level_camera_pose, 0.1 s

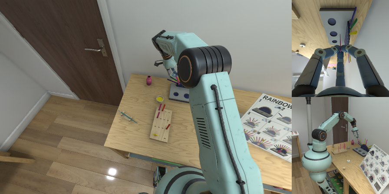R 196 554 541, 47 88 -5, 60 -28 75, 0, tips 0 -8 147, 7 5 147, -7 4 146. Base. Head 12 57. Camera 756, 0 84 54, 100 0 0
R549638385547588495560472575000t500500500i500500500m500500500 B500500500 E500500

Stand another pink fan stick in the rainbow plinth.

R551637391554584495557468576000t500504498i497496497m502498499 E499499
